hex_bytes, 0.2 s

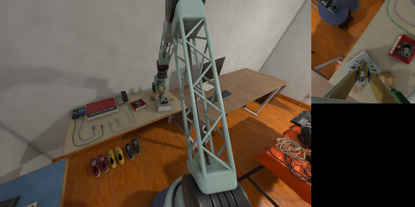R 55 633 845, 0 100 0, -82 0 57, 8. Camera 796, 0 64 77, 100 0 0

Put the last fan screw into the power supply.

7FC812804800800800FFF
